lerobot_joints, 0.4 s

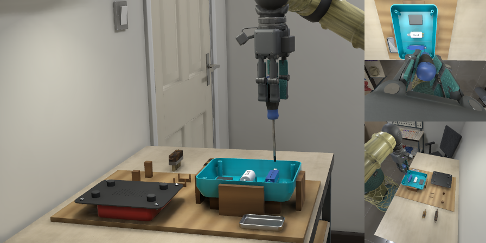R joints 121 33 89 117 -59 -92 -76, 539 -3 1115, 0 0 -100, -34 -94 0, 31. Torso joints 527. Base. Camera 394 1362 1339, 25 -95 -20, -97 -25 -4
{"j1.pos": 121.1, "j2.pos": 33.2, "j3.pos": 88.9, "j4.pos": 117.1, "j5.pos": -59.4, "j6.pos": -92.3, "j7.pos": -75.7, "grip.pos": 27, "t1.pos": 527.2, "forward.pos": 0.0, "left.pos": 0.0, "turn_left.pos": 0.0}

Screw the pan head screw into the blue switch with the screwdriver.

{"j1.pos": 114.6, "j2.pos": 33.1, "j3.pos": 96.4, "j4.pos": 117.0, "j5.pos": -62.1, "j6.pos": -97.4, "j7.pos": -120.8, "grip.pos": 0, "t1.pos": 527.1, "forward.pos": 0.0, "left.pos": 0.1, "turn_left.pos": 0.0}
